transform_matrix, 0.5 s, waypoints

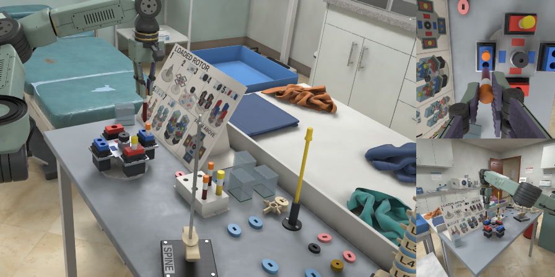R 651 268 237, 0 0 -100, -100 -7 0, 14. Base. Camera 165 -917 788, 45 75 -48, 88 -47 8
matrix: 0.073 -0.997 0.000 0.651 -0.997 -0.073 0.000 0.268 0.000 0.000 -1.000 0.237; gripper: 0.014
base: 0.000 0.000 0.000

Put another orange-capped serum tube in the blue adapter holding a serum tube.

matrix: 0.072 -0.997 0.001 0.651 -0.997 -0.072 0.012 0.268 -0.012 -0.002 -1.000 0.198; gripper: 0.011
